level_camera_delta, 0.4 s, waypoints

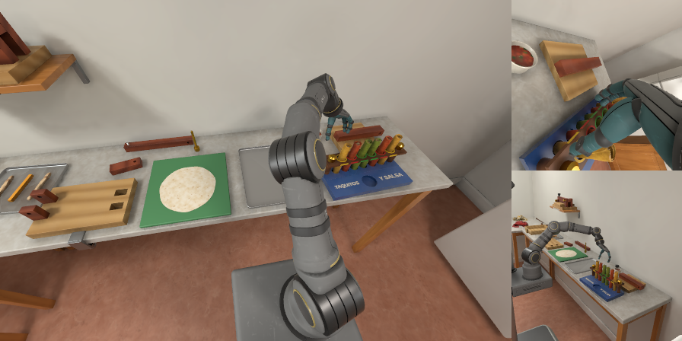R 294 472 570, 12 97 -19, 88 -1 48, 74, tips 13 -4 105, 18 82 105, 4 83 105. Base. Head -10 50. Camera 630, 0 77 64, 100 0 0

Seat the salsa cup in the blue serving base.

R490525540543532517501t500500500i500500501m500500500 B500500500 E500500
